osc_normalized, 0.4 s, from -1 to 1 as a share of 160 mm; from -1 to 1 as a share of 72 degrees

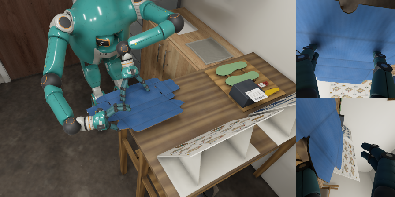R 703 -151 950, 29 96 5, -24 2 97, 76, tips 0 -48 146, 12 45 147, -12 45 147. L 540 -30 882, 57 0 -82, -6 100 -4, 126, tips 0 75 146, 12 -75 146, -12 -74 147. Base. Camera 1221 -404 1716, -56 37 -74, 49 87 7

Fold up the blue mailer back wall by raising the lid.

[-0.104, 0.037, 0.420, -0.058, -0.011, 0.088, -0.11, 0.000, 0.000, 0.000, 0.000, 0.000, 0.000, 0.000, 0.000, 0.000, -0.025, -0.001, -0.010, -0.003, -0.197, 0.003, -0.87, 0.000, 0.000, 0.000, 0.000, 0.007, 0.006, 0.000, 0.000, 0.000, 0.000, 0.000, 0.000]
